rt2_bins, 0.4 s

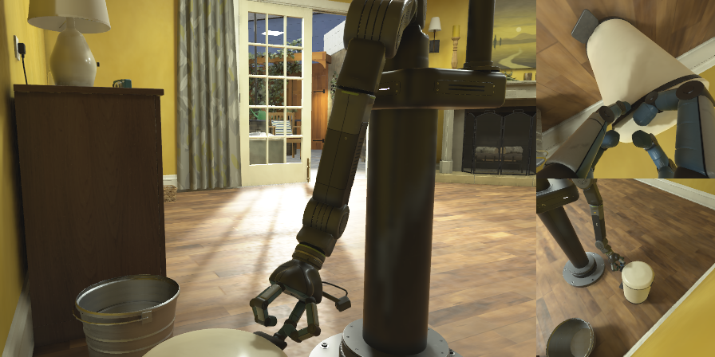R 473 211 347, 57 20 -80, 74 30 60, 7, tips 0 0 146, 23 0 108, 0 24 108, -23 0 108. Camera 773 840 729, -42 -90 -13, -91 42 0

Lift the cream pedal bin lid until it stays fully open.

0 129 129 160 127 127 126 243 128 128 128 128 128 128 128 128 128 128 128 128
